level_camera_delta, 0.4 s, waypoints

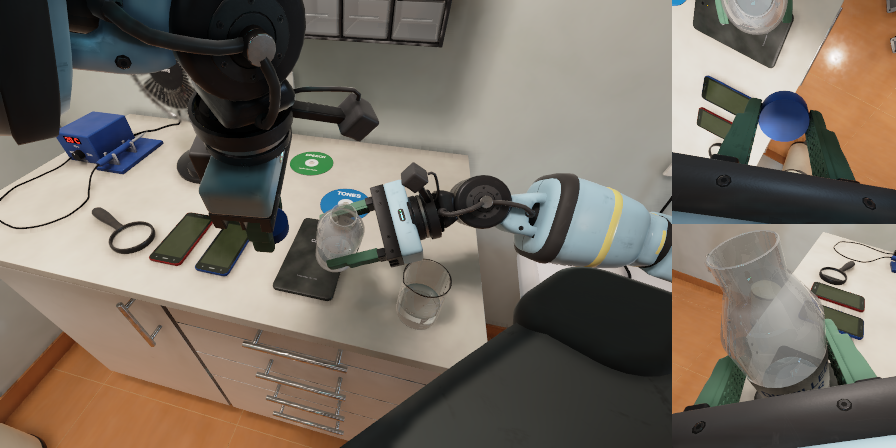R -6 338 325, -95 31 -4, -16 -37 91, 62. L -74 233 250, -6 97 25, -6 24 -97, 40. Camera 471, 0 69 73, 100 0 0

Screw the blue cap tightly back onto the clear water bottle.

R423521457470500495493 L500504500500500500461
